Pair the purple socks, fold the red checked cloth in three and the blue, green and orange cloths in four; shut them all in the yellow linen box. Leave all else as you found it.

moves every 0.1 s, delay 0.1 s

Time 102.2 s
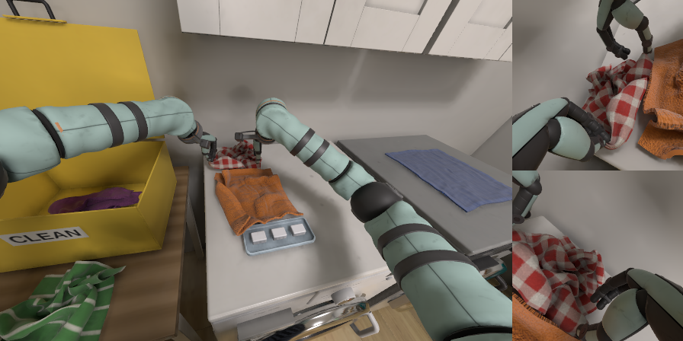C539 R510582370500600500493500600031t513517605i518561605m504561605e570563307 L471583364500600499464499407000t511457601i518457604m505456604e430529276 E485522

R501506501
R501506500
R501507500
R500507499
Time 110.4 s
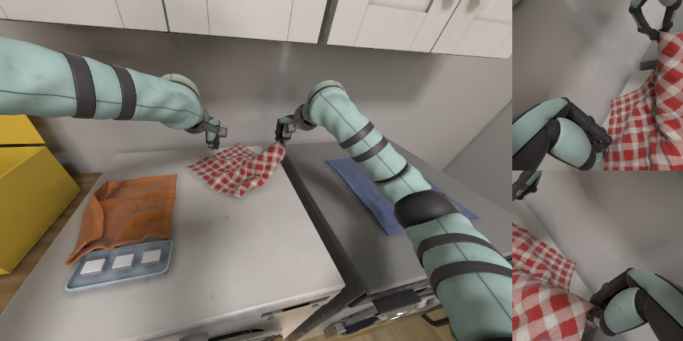C539 R530566368494599514463485592000t511538602i518545605m504545604e591561299 L479566358502599515484515402000t509466602i519461604m503459605e432506269 E488522

hold
Li499501500
hold
hold
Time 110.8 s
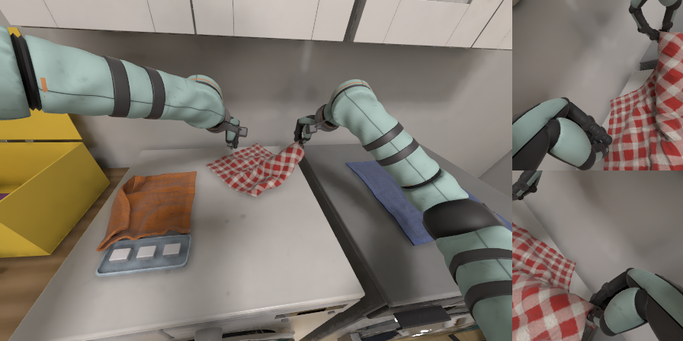C540 R540566366495599514469485594000t511538602i518545605m504545604e596561292 L489566359503599515477515404000t509466602i518460605m503459605e436506274 E492522

hold
hold
L503501494499497500500
L508505490498494500500i500499500m500500499
L510506488497493500500t500504501i501493502m500494500
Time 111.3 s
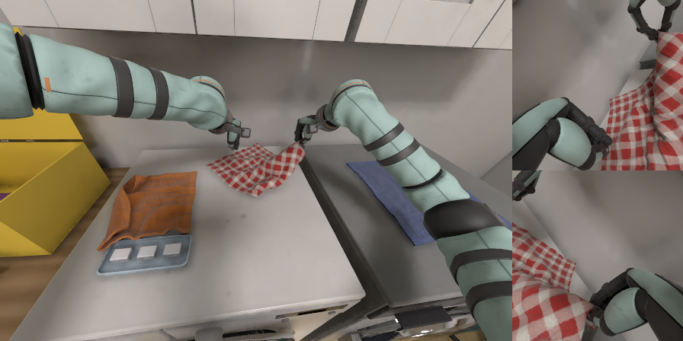C540 R540566366495599514469485594000t511538602i518545605m504545604e596561292 L490566358503599514480514403000t509466602i518461604m503459605e437506274 E492522

L510505488497493500500t500503501i501492502
L509505489497493500500t500508501i501486502m500490500
L509506489497493500500t501502501i500492501m500496500
L508505488498492500500t502507501i500490500m500493500
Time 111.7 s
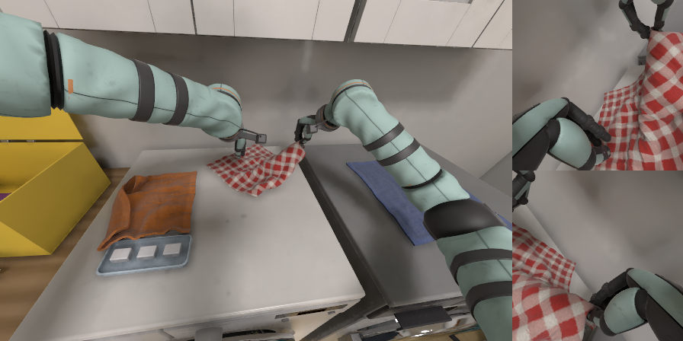C540 R540566366495599514469485594000t511538602i518545605m504545604e596561292 L494570353501600510491510401007t509471603i519453606m503451605e443504273 E492522

L509505488498492501500t502502500i500496499m500498500
L510508488497493500500t502507500i500492499m500493500
L510511488497493500500t501502500i500497499m500498500
L510512488497493500500t501507501i499493500m500493500
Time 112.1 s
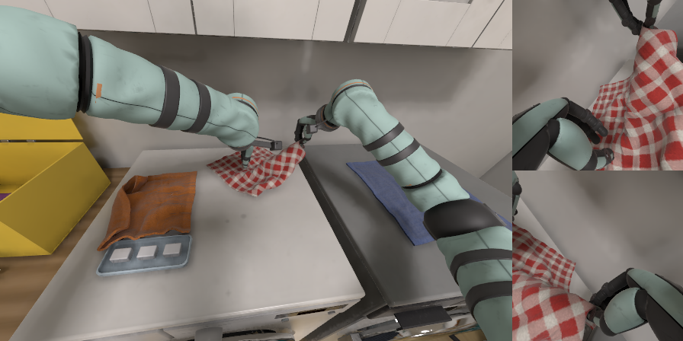C539 R540566366495599514469485594000t511538602i518545605m504545604e596561292 L499574349500600506502506400018t511476603i518446605m503445605e449502273 E492522

L511511488497493500500t501503501i499497500m500497500
L511511488497492500500t501508500i500492500m500492500
L510511489497493499500t501508500i500492500m501493500e510511506
L506511493498496499500e503512507
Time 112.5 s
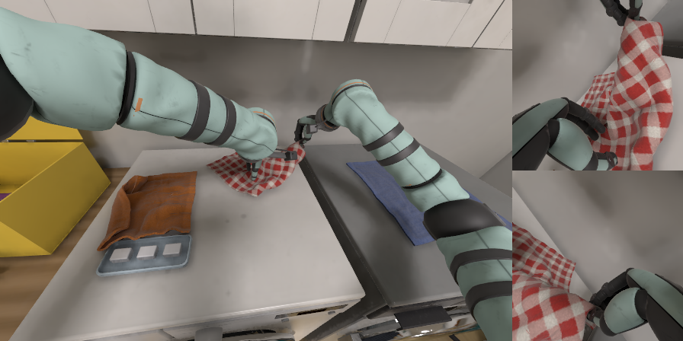C539 R540566366495599514469485594000t511538602i518545605m504545604e596561292 L504579344500600501514501401030t512482604i518439605m503439605e457503272 E492522

L501510497i500497500
L499510498
L499509499
L499505499
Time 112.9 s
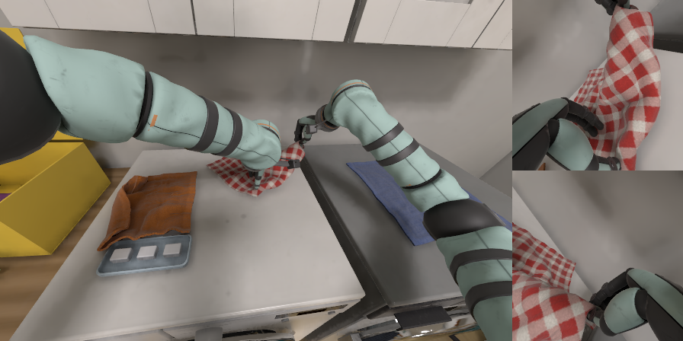C539 R540566366495599514469485594000t511538602i518545605m504545604e596561292 L505585343500600500516500401040t513487604i518435605m504435605e458506274 E492522

hold
hold
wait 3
L499497499
hold
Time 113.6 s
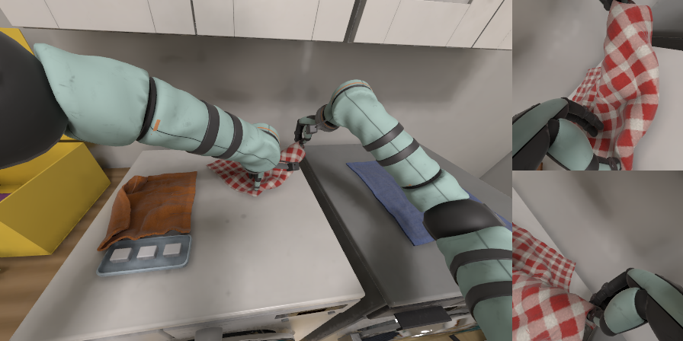C539 R540566366495599514469485594000t511538602i518545605m504545604e596561292 L505586343500600500516500401040t513487604i518435605m504435605e458507275 E492522

hold
hold
L499502498t500497500i500502500m500501500
L499505497t500491499i500505499m500503499
L499506497t500498500i500501500m499500500
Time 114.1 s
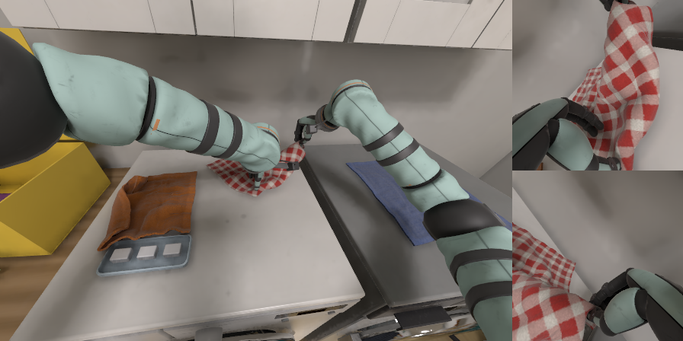C539 R540566366495599514469485594000t511538602i518545605m504545604e596561292 L505586343500600500516500401040t513487604i518435605m504435605e458507275 E492522

L499506497t501488498i500508499m500504499
Lt500502501i500500501m500501501
Lt500495500i500504500m500502500
Lt499505501i500497500m500499500
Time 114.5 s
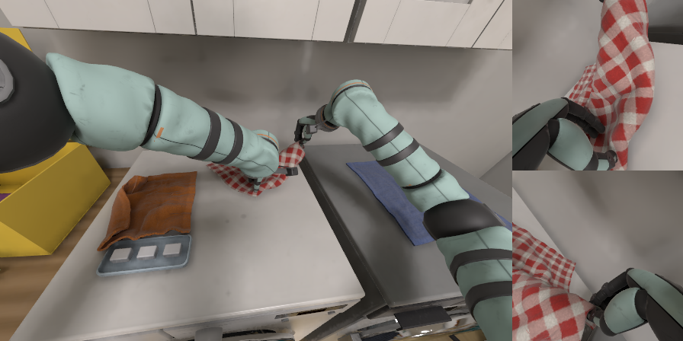C539 R540566366495599514469485594000t511538602i518545605m504545604e596561292 L505589342500600500516500401027t513479603i518441605m504438605e459508275 E492522

Li500498500m500499500
hold
L499500499
L499504498
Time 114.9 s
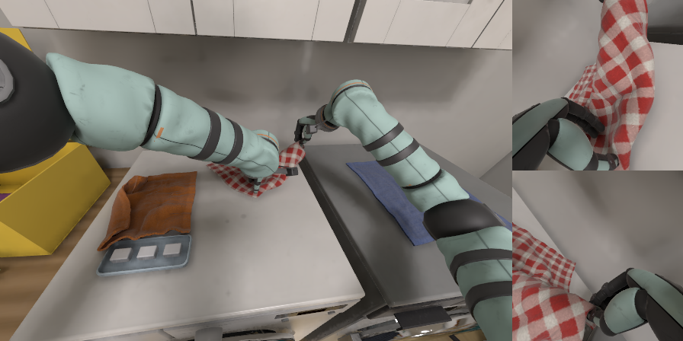C539 R540566366495599514469485594000t511538602i518545605m504545604e596561292 L505589342500600500516500401033t512483604i518438605m504437605e459508275 E492522

L499507498t500501500
L499508499
L499507499
L499505499
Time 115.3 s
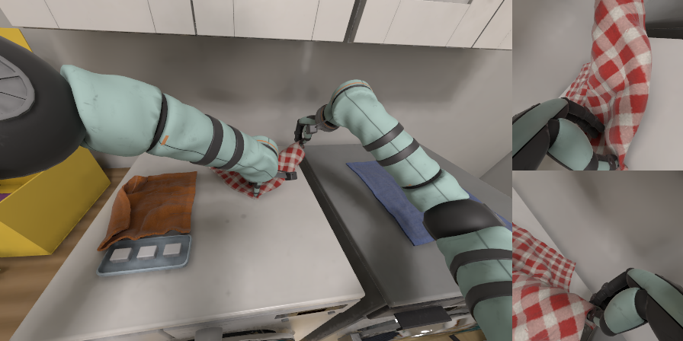C539 R540566366495599514469485594000t511538602i518545605m504545604e596561292 L505592342500600500516500401033t512484604i518438605m504437605e459510276 E492522

L499504499500500501500i500499500
L499503499
hold
L498502499t501501501m500501501
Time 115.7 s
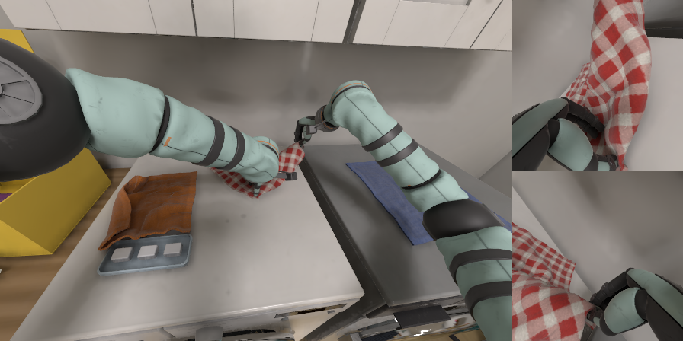C539 R540566366495599514469485594000t511538602i518545605m504545604e595562293 L505592343500600500516500401033t512483604i518438605m504437605e460510276 E492522

hold
L499501499
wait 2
Lt500498500m500501500
Lt501492498i500504499m500503499
Lt501487498i500508499m500505499
Lt501486497i500508499
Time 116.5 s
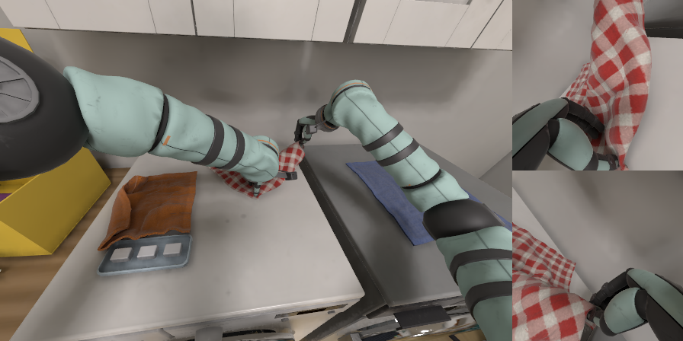C539 R540566366495599514469485594000t511538602i518545605m504545604e596561293 L505592343500600500516500401032t512483604i518438605m504439605e460510276 E492522

Lt501485496i499510498m500506499
L499501498t501489497i499508498m500505499
L499501498t500497500i500503500m500503500
Lt500503502i500499501
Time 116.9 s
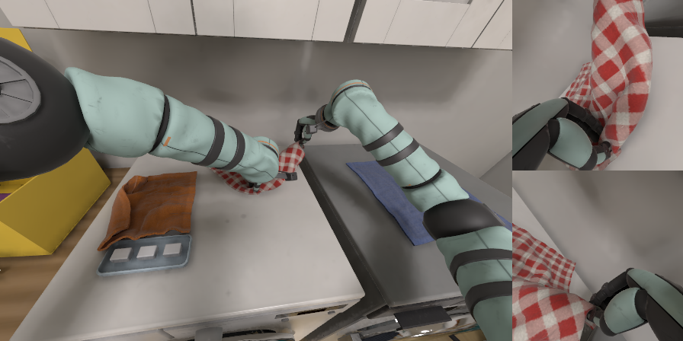C539 R540566366495599514469485594000t511538602i518545605m504545604e596561292 L505592342500600500516500401006t514466601i517449603m504446603e460510276 E492522

L498501498t499506502i500497501
Lt499505502i500497501m500500501
Lt499505501
L499502499t500505501i500497501
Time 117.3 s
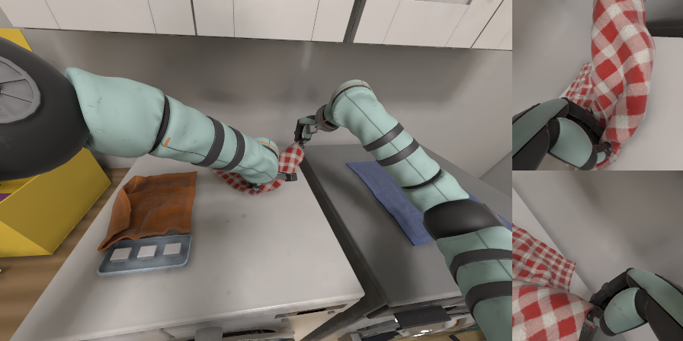C539 R540566366495599514469485594000t511538602i518545605m504545604e596561293 L505592343500600500516501401009t513469602i517449604m504447604e460510276 E492522

Lt500505501
Lt500506501i501496501m500498501
Lt500507502i501495501m500496501
L499501499t500508502i500495501m500495501
Lt499506502i500497502m500497502
Lt499505502i500498502
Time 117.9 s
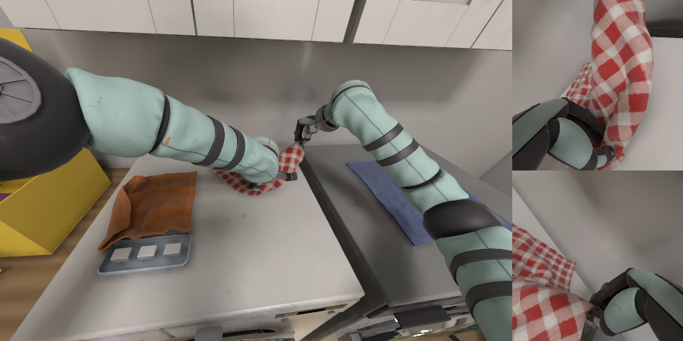C539 R540566366495599514469485594000t511538602i518545605m504545604e596561293 L505592343500600500516500401017t513474603i518445604m504445604e460510276 E492522

Lt500502501i500501501m500501501
Lt501492498i500504499m500502499
Lt502482494i500511496m500506497
L499502498t503474490i499515494m500509497
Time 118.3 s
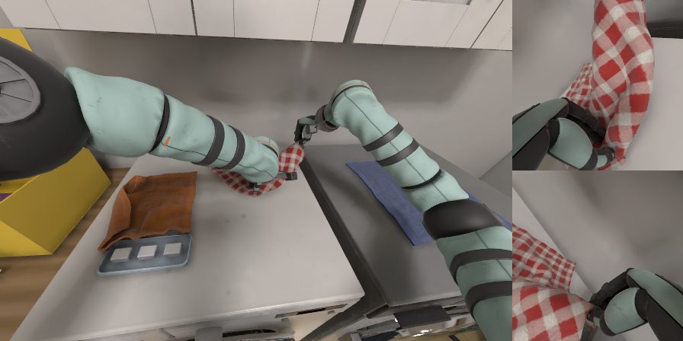C539 R540566366495599514469485594000t511538602i518545605m504545604e596561293 L505592343500600500516500401013t513472603i518447605m504446605e460510276 E492522

Lt503475488i499516493m500509497
Lt503479489i499514494m500507498
hold
L498501499t503482491i501514495
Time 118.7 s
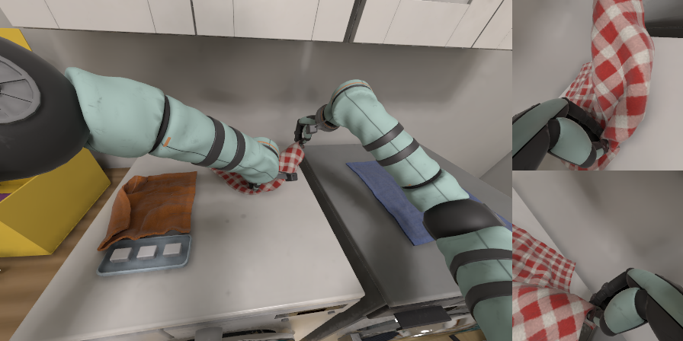C539 R540566366495599514469485594000t511538602i518545605m504545604e596561292 L505592342500600500516500401000t513463601i516451603m503451603e460510276 E492522

L498502499t503485493i501512496m501505498
Lt502489496i501509497m501504499
Lt501488496i499510497
Lt501489496m500501500
Lt502483491i499514494m500504498
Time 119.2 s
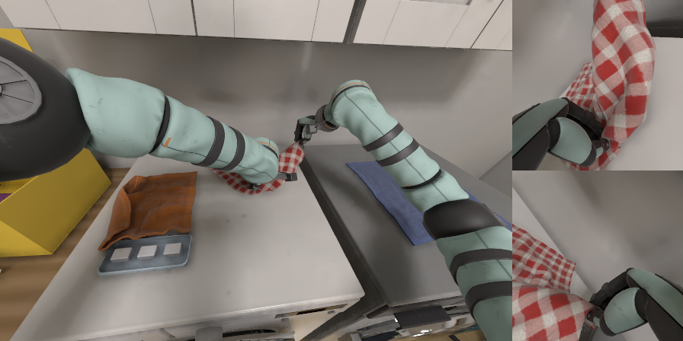C539 R540566366495599514469485594000t511538602i518545605m504545604e596561293 L505592343500600501516501401000t513463602i517452604m504454603e460510276 E492522

Lt503481490i500516493m500505498
L498502499t504477487i500519491m500506498
Lt504476486
Lm500505498
Li498519491
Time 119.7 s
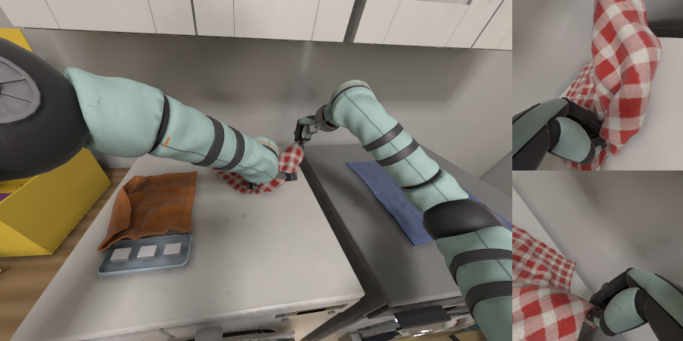C539 R540566366495599514469485594000t511538602i518545605m504545604e596561293 L505592343500600501516501401000t511459600i518453604m504457602e460510276 E492522

hold
L498501499t506479487
Lm501506497
Lt506478487
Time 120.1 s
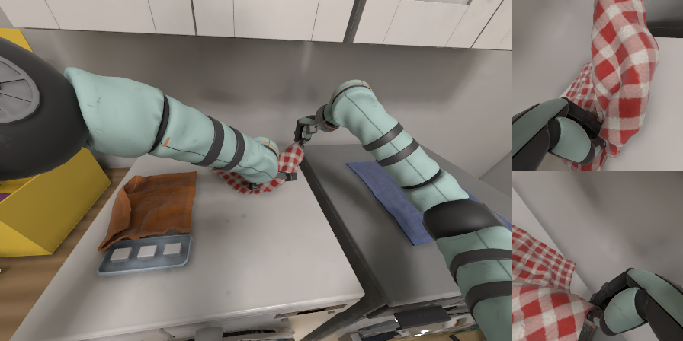C539 R540566366495599514469485594000t511538602i518545605m504545604e596561293 L505592343500600501516501401000t511459600i518453604m503457602e460510276 E492522

hold
hold
L499498498i498520490
L499495498
L499492499
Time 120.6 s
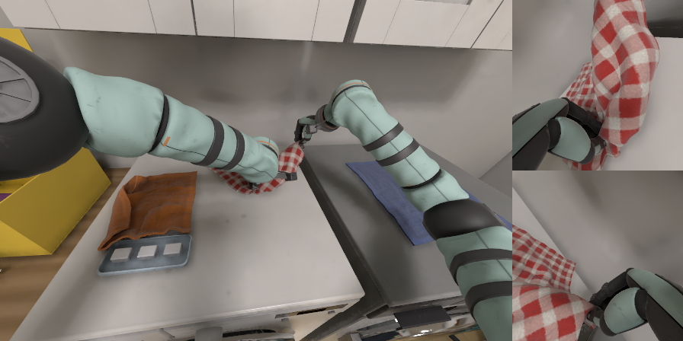C539 R540566366495599514469485594000t511538602i518545605m504545604e596561292 L505592342500600500516500401000t511458601i518453604m504457603e460510276 E492522

L499490498
L499490498500499499500
R499498497 L499489498499500499500
R500499494 L497486498500502500500
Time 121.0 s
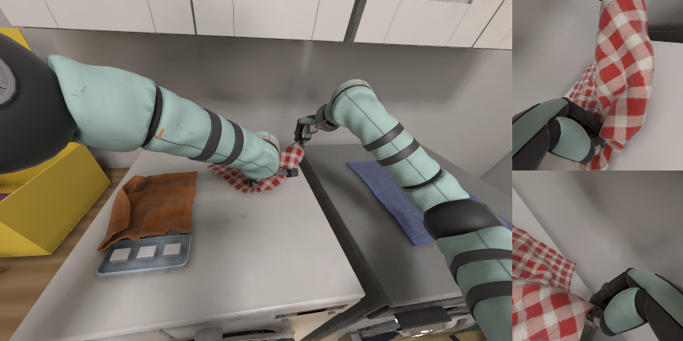C539 R540566366495599514469485594000t511538602i518545605m504545604e596561292 L505589342500600500516500401000t511458601i519453605m504457603e459508275 E492522

R501499490 L494484497500504500500
R501498487 L493482496500505500500
R500497486 L493481496500505500500
R501498487 L493482497500505500500
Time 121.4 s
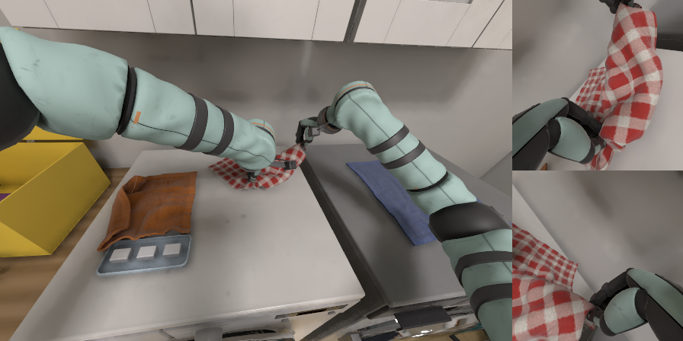C539 R540566363495599514470485594000t511538602i518545605m504545604e598561291 L503583341500600500511500401000t511458601i519453605m504457603e454505274 E492522

R501498487 L493483496500505500500
R501498486499500500500 L493483495501505500500
R501498485497499499500 L492483494503504500500
R501498484497499498500 L492483494504504500500
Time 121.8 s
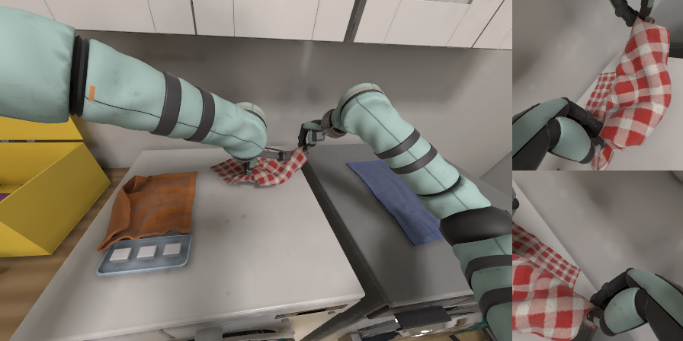C539 R541566357495599514470485594000t511538602i518545605m504545604e602561289 L500575340500600500503500400000t511458601i518453605m504457603e448501272 E492522

R501498484497499498500 L493483494504504500500
R501499484497499499500 L492484493503504500500
R501498486498499499500 L492485494503503500500
R500498491 L495490496502502500500
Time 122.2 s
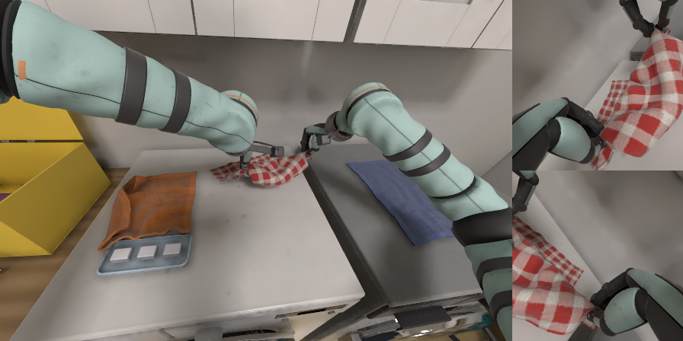C539 R542566351497599510468490594000t511538602i518545605m504545604e605559287 L497568338500600506497506400000t511458601i518453605m504457603e443496268 E492522

R499499496499500500500
hold
hold
hold
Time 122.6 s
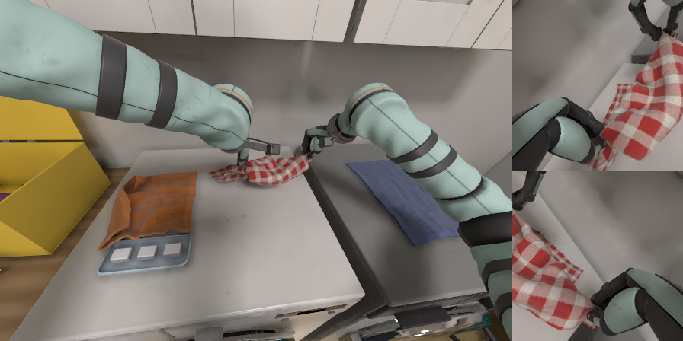C539 R542566349497600508468491594000t511538602i518545605m504545604e606559286 L496566338500600508495508400000t511458601i518453605m504457603e441495267 E492522

hold
R497487494502500501500 L495488496503501499500
R495476489504500501500 L490477493505501499500e482496494
R494472487505499501500 L488473492506501499500e477497493
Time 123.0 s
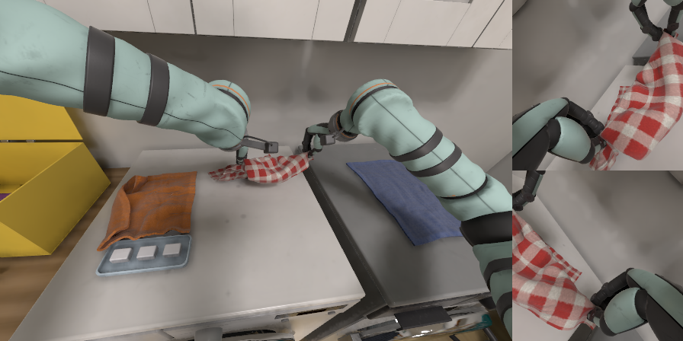C540 R542563347496599510468489594000t511538602i518545605m504545604e606558286 L495563337501599511495511401000t511458601i518453605m504457603e440494265 E492522

R494474487505499502500 L488474492506502499500e479497493
R494474488505500502500 L489474493505502500500e480498493
R495474489505500502500 L489474493505502500500e479501494
R495475491504499502500 L489475494505502500500e481500493
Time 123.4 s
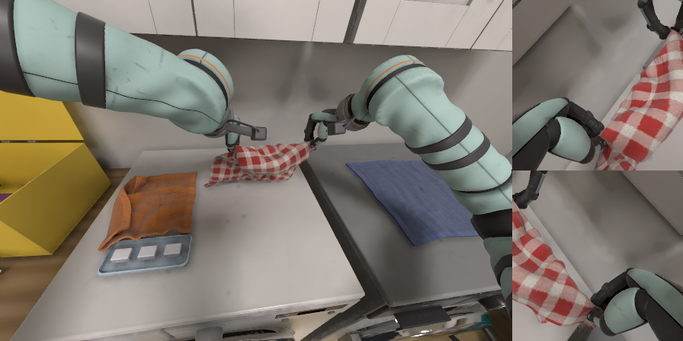C539 R539552343494598518468481593000t511538602i518545605m504545604e607552286 L490552335502598519492519402000t511458601i518453605m504457603e430492262 E492522

R494476492504498501500 L490475494505501499500e485498491
R494476493505498501500 L491476494505501499500e485500493
R495476493504498502500 L491477494504502500500e484504496
R495476493504498502500 L491476494504502500500e485503495
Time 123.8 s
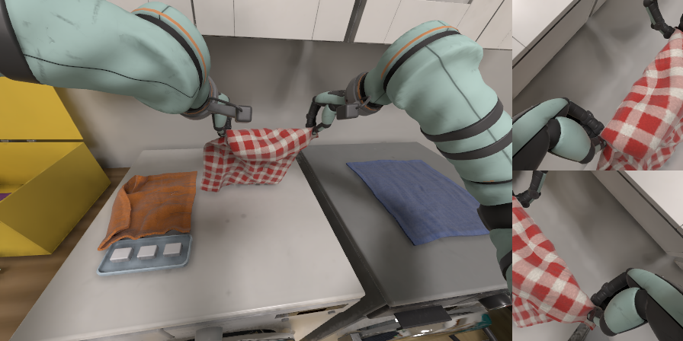C539 R537541340491597525466474590000t511538602i518545605m504545604e606548287 L486541333503596527490527404000t511458601i518454604m504457603e422491257 E492522

R494476493505499502500 L492477494505502499500
R494476493504499502500 L492477494505501499500e487503495
R495478494504498501500 L492478495504501500500e487506498
R497486496 L494487497502501500500
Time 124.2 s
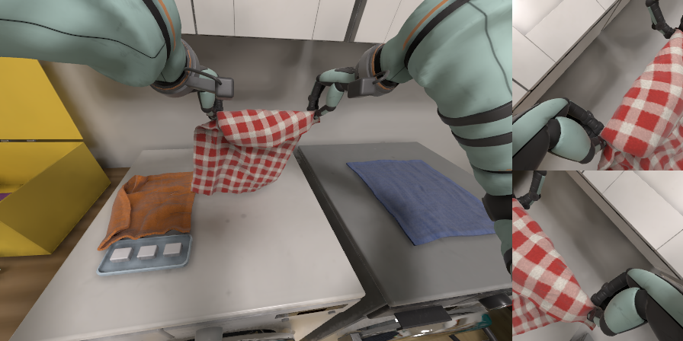C539 R535531338488595530465467588000t511538602i518544605m504545604e605543287 L483531331505594533488533406000t511458601i518453605m504457603e416491254 E492522

L498495498
R500498499
hold
hold
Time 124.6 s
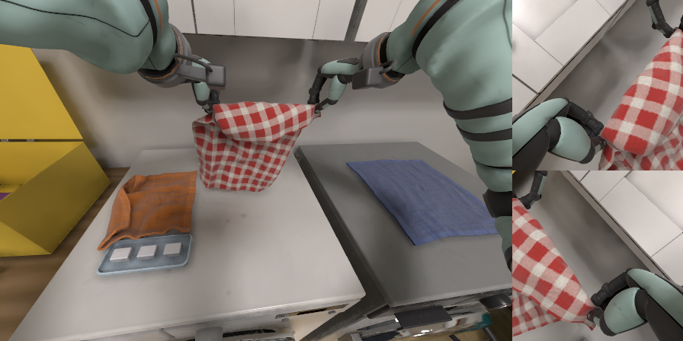C540 R534529337487594531464466587000t511538602i518544605m504545604e604542288 L482529330505594534487534407000t511458601i518453605m504457603e413492253 E492522

hold
hold
L499499499
hold
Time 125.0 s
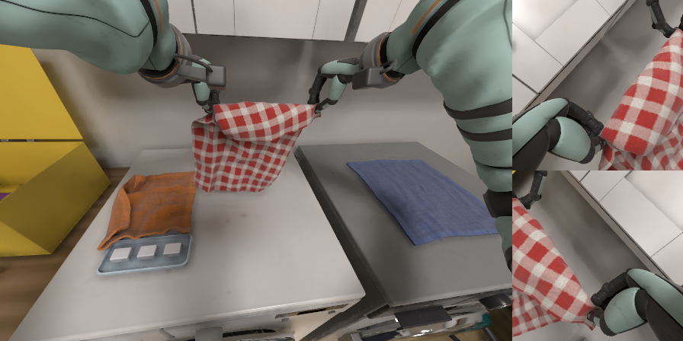C540 R534529337487594531464466587000t511538602i518544605m504545604e604542288 L482529330505594534487534407000t511458601i518453605m504457603e414492253 E492522

hold
hold
hold
hold
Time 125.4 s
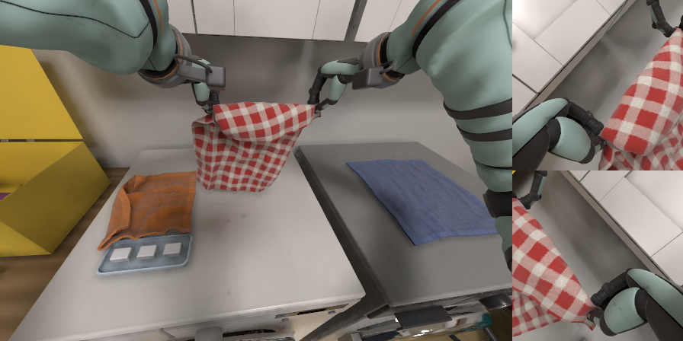C540 R534529337487594531464466587000t511538602i518544605m504545604e604542288 L482529330505594534487534407000t511458601i518453605m504457603e413492253 E492522

hold
hold
hold
hold
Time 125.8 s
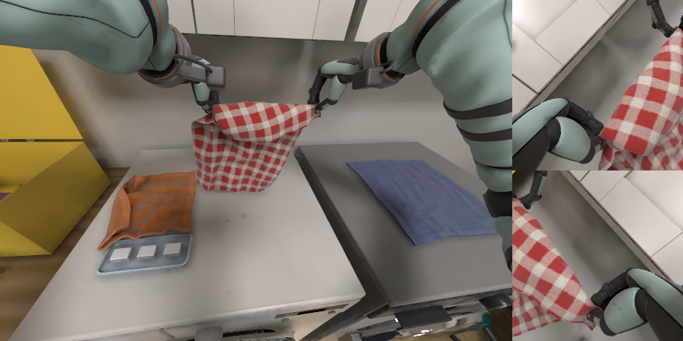C540 R534529337487594531464466587000t511538602i518544605m504545604e604542288 L482529330505594534487534407000t511458601i518453605m504457603e413492253 E492522

hold
hold
hold
hold
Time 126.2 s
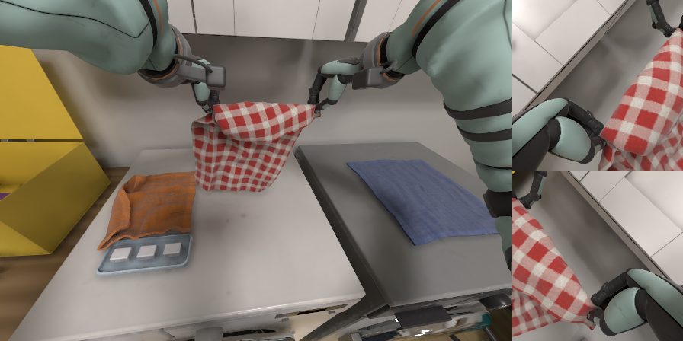C540 R534529337487594531464466587000t511538602i518544605m504545604e604542288 L482529330505594534487534407000t511458601i518453605m504457603e413492253 E492522

hold
hold
hold
hold
R501504493499500500500 L501504496499500500500
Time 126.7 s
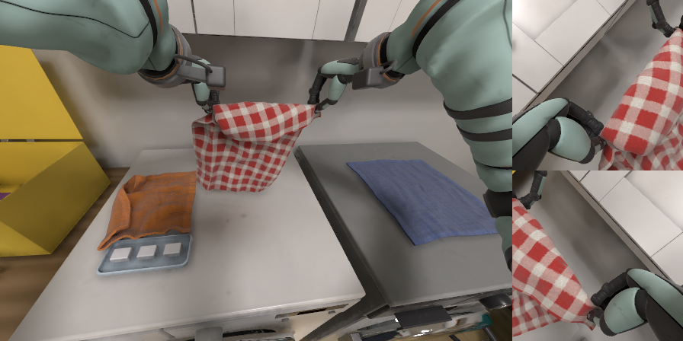C540 R534529337487594531464466587000t511538602i518544605m504545604e604542288 L482529330505594534487534407000t511458601i518453605m504457603e413492253 E492522

R503511487497499499500 L503510493497500500500
R504513486496499498500 L504512491496500501500
R504512486496499498500 L504512491495500501500
R503512486496499498500 L504512492495500501500
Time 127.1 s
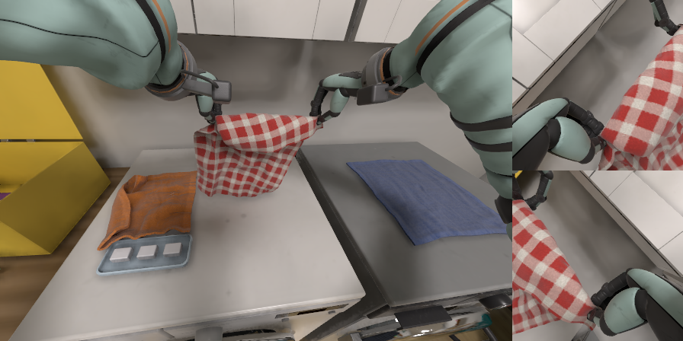C540 R536534332489596527463471588000t511538602i518544605m504545604e607542285 L483534328504596529487530405000t511458601i518453605m504457603e414492254 E492522

R503513486495499498500e505505496 L504512492496500500500
R503513486495499498500 L503512492496500500500
R503512485496499499500 L503512491495501501500
R503513486496498498500 L503514490495501501500
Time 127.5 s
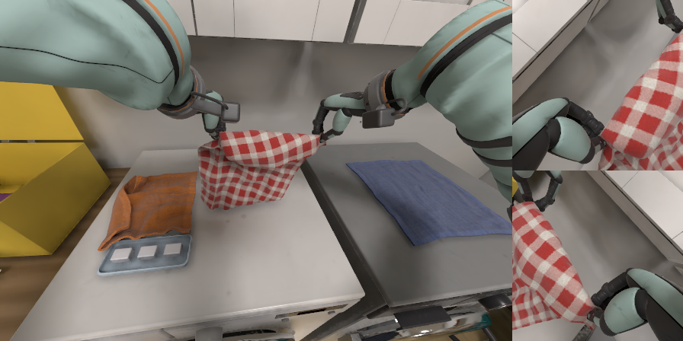C539 R537541327491597521461477589000t511538602i518544605m504545604e611544283 L485541325503597523487523404000t511458601i518453605m504457603e415492255 E492522

R503513487495498498500 L503514490496501500500
R502514488495499498500 L503514490496501500500
R502514488496499498500 L503514490495501501500
R502514487496498498500 L503514490495501501500
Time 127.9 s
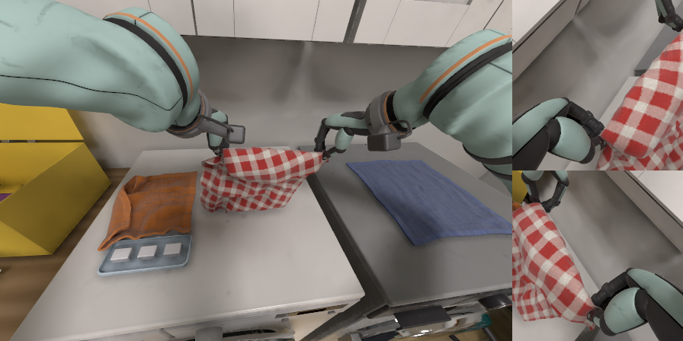C539 R539548321493599514458484590000t511538602i518545605m504545604e614544279 L487548320503599516485516402000t511458601i518454605m504457603e416493257 E492522

R503514487496498498500 L503514490495501501500m500507497
R502513487496499498500 L503514490495501501500
R502514487496499498500e503506497 L503515489496501500500
R502514488495498497500e503507498 L503514490496501500500
